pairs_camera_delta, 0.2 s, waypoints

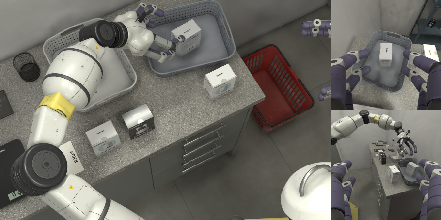R 496 -164 1641, -97 21 12, -17 -94 30, 202, tips 29 -117 235, 29 116 235, -29 116 235, -29 -116 235. L -1 -281 1798, 62 -16 77, 57 76 -31, 101, tips 29 63 234, 29 -63 235, -29 -63 234, -29 63 234. Camera 1778, -1 -37 -93

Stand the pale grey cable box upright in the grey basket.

R: position x=+0 y=+0 z=+0 rotation rx=-0.1 ry=+0.0 rz=-0.1 | L: position x=-7 y=+1 z=-11 rotation rx=-0.5 ry=+0.0 rz=+0.4 grip=+1 thumb thumb_x=+0 thumb_y=+0 thumb_z=+0 index index_x=+0 index_y=-1 index_z=+0 middle middle_x=+0 middle_y=+0 middle_z=+0 ring ring_x=+0 ring_y=+1 ring_z=+0
